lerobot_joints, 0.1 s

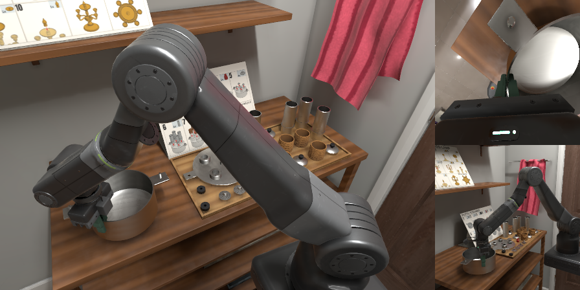R joints -62 52 75 1 53 4, 385 469 76, -1 0 -100, 84 -55 -1, 4. Torso joints 494. Base. Camera -124 322 703, 73 -27 -63, -35 -94 -1
{"j1.pos": -61.6, "j2.pos": 52.1, "j3.pos": 74.8, "j4.pos": 1.0, "j5.pos": 53.3, "j6.pos": 4.0, "grip.pos": 4, "t1.pos": 494.1, "forward.pos": 0.0, "left.pos": 0.0, "turn_left.pos": 0.0}

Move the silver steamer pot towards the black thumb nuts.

{"j1.pos": -61.7, "j2.pos": 52.2, "j3.pos": 75.0, "j4.pos": 0.5, "j5.pos": 53.0, "j6.pos": 4.4, "grip.pos": 22, "t1.pos": 494.4, "forward.pos": 0.1, "left.pos": 0.0, "turn_left.pos": 0.0}
